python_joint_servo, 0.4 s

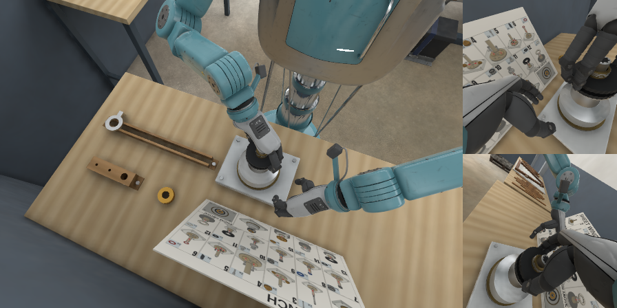R joints 40 28 -48 111 51 -74 -3, 421 -52 179, 0 0 -100, 50 87 0, 73, tips 15 4 124, 21 92 126, 4 93 126. L joints 65 30 -85 82 80 -44 29, 478 46 122, -37 -31 -87, -86 47 20, 54, tips 15 -12 124, 21 -81 125, 5 -81 126. Torso joints 438. Base. Camera 643 -20 725, -32 -17 -93, -39 92 -4
right.servo_j([0.698, 0.486, -0.846, 1.929, 0.882, -1.294, -0.046])
right.gripper.move(0.073)
right.move_thumb(0.015, 0.004, 0.124)
right.move_index(0.021, 0.092, 0.126)
right.move_middle(0.004, 0.093, 0.126)
left.servo_j([1.143, 0.528, -1.489, 1.426, 1.399, -0.769, 0.514])
left.gripper.move(0.054)
left.move_thumb(0.015, -0.012, 0.124)
left.move_index(0.021, -0.081, 0.125)
left.move_middle(0.005, -0.081, 0.126)
torso.move(0.438)
base.move(0.000, 0.000, 0.000)

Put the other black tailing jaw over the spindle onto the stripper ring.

right.servo_j([0.692, 0.486, -0.849, 1.923, 0.878, -1.285, -0.050])
right.gripper.move(0.058)
right.move_thumb(0.017, 0.020, 0.124)
right.move_index(0.021, 0.084, 0.127)
right.move_middle(0.004, 0.086, 0.125)
left.gripper.move(0.055)
left.move_thumb(0.016, -0.012, 0.124)
left.move_index(0.021, -0.082, 0.125)
